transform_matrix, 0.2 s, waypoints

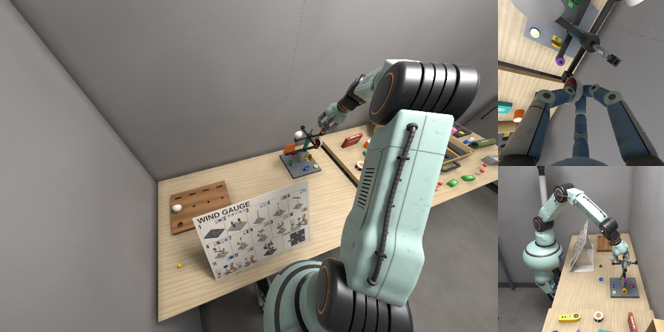R 581 -342 261, 41 0 -91, 91 6 41, 2, tips 0 -9 146, 6 4 147, -9 5 146. Base. Camera 43 189 771, 60 -17 -78, -27 -96 0
matrix: -0.054 0.909 0.413 0.581 0.998 0.059 0.000 -0.342 -0.025 0.412 -0.911 0.261; gripper: 0.002; thumb: 0.000 -0.009 0.146; index: 0.006 0.004 0.147; middle: -0.009 0.005 0.146
base: 0.000 0.000 0.000

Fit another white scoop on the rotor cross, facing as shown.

matrix: -0.053 0.903 0.427 0.581 0.999 0.049 0.020 -0.344 -0.003 0.428 -0.904 0.257; gripper: 0.000; thumb: 0.000 0.000 0.142; index: -0.002 -0.007 0.140; middle: -0.004 -0.002 0.142
